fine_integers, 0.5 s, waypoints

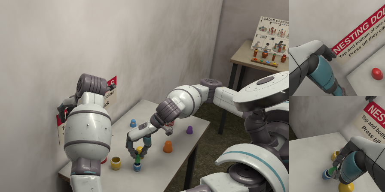R 587 151 91, 1 1 -100, 76 65 1, 8, tips 21 41 153, 30 72 155, 6 65 153. L 735 353 284, 0 0 -100, -100 0 0, 119, tips 22 14 152, 30 -130 154, 6 -130 154. Camera -74 974 1018, 53 -68 -51, -77 -64 5
58690,15111,9109,13188,28467,225,751,2057,4077,15309,2980,7200,15503,601,6536,15342,73473,35318,28351,22207,-22204,-1,11900,2154,1365,15191,2990,-12962,15359,581,-13012,15448

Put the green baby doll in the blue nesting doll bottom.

58700,15121,6633,13160,28405,304,0,2323,4977,15098,2935,6348,15210,599,6580,15335,73482,35332,28349,22208,-22205,-1,11900,2154,1365,15191,2990,-12962,15359,581,-13012,15448
